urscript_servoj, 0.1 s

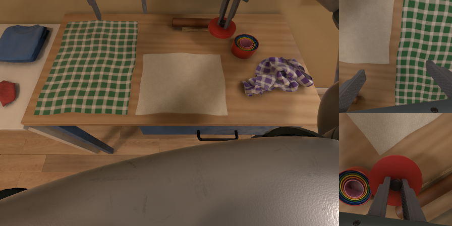R joints 79 50 -72 91 -97 99 -83, 651 -364 948, 0 0 -100, 84 54 0, 22. L joints 96 16 -77 90 -84 104 -105, 609 22 1082, 0 0 -100, 0 100 0, 128. Torso joints 690. Base. Head -13 66. Camera 115 -15 1392, 39 -9 -92, -22 -98 0
servoj([1.3816, 0.8728, -1.2629, 1.5875, -1.6992, 1.7287, -1.4562]) # right
rq_move(210) # right
servoj([1.6765, 0.2854, -1.3496, 1.5688, -1.4689, 1.8202, -1.8348]) # left
rq_move(0) # left
set_torso([0.690])
set_base([0.000, 0.000, 0.0000])
set_head([-0.2209, 1.1518])

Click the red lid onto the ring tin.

servoj([1.3624, 0.9861, -1.2507, 1.6454, -1.6804, 1.7237, -1.5082]) # right
rq_move(229) # right
